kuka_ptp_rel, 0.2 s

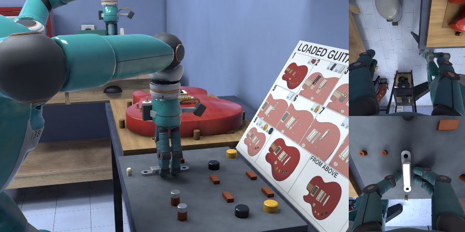R joints 96 89 -64 118 -83 87 -45, 450 -295 871, -1 -1 -100, 13 -99 1, 25, tips 0 -22 146, 12 21 147, -12 21 147. L joints 112 121 -63 121 -63 102 -59, 341 417 1026, 1 0 -100, 0 -100 0, 126, tips 0 75 145, 12 -74 147, -12 -74 147. Torso joints 379. Base. Camera 366 -1059 1209, 13 95 -29, 99 -13 0

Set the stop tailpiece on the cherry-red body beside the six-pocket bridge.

R: GRIP(18.9)
R: SET_thumb({thumb_x 0.0, thumb_y 5.4, thumb_z -0.1})
R: SET_index({index_x 0.0, index_y -4.7, index_z -0.6})
R: SET_middle({middle_x 0.0, middle_y -5.2, middle_z -0.2})
